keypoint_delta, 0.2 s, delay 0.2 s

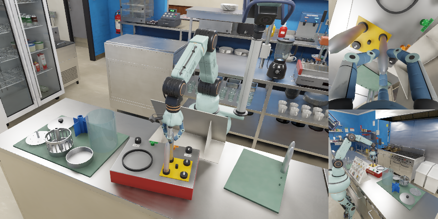R 53 632 828, 0 100 0, 25 0 97, 18, tips 0 -17 146, 15 8 146, -14 9 146. Base. Camera 852, 2 50 86, 100 -3 0

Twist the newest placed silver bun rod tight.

R500498500498499491502499508t500495500i504502500m496502500 B500500500
